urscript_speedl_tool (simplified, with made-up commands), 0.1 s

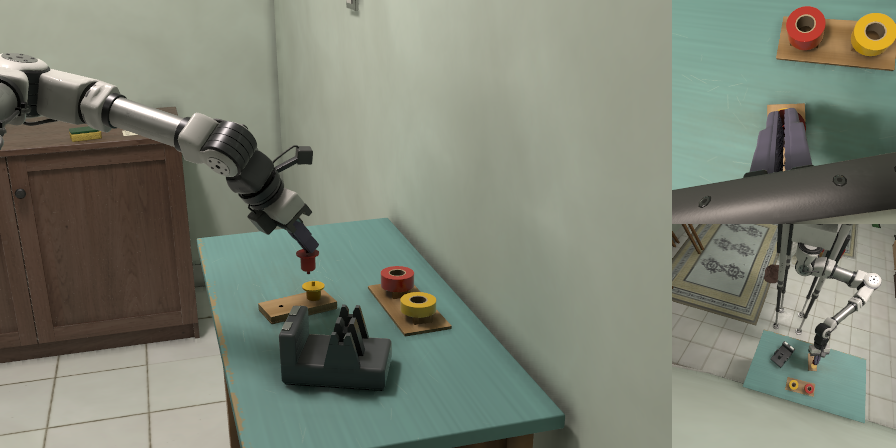R -60 487 1233, 48 81 33, 59 -1 -81, 4. Camera 608, -1 35 94, 100 3 0

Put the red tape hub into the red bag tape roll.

speedl(in_tool([0.172, 0.100, 0.114, 0.37, 0.02, -0.47]), a=5)
rq_move(254)
